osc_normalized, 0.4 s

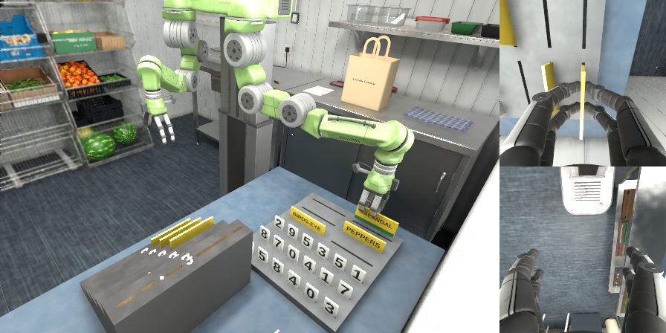R 314 -48 162, 0 0 -100, 0 100 0, 126, tips 18 -74 147, 18 74 147, -18 74 147, -18 -74 147. L 30 736 93, 0 0 -100, -100 -2 0, 0, tips 18 8 146, 18 -8 146, -18 -9 145, -18 8 146. Base. Camera 819 969 678, -61 -60 -52, -72 70 4

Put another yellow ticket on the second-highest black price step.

[0.000, 0.000, 0.000, 0.000, 0.000, 0.000, -1.00, 0.000, 0.000, 0.000, 0.000, 0.000, 0.000, 0.000, 0.000, 0.000, 0.000, 0.000, 0.000, 0.088, -0.008, 0.109, 0.000, 0.022, -0.062, 1.00, 0.000, 0.000, 0.000, 0.000, 0.000, 0.000, 0.000, 0.000, 0.000, 0.000, 0.000, 0.000, 0.000, 0.000, 0.000]
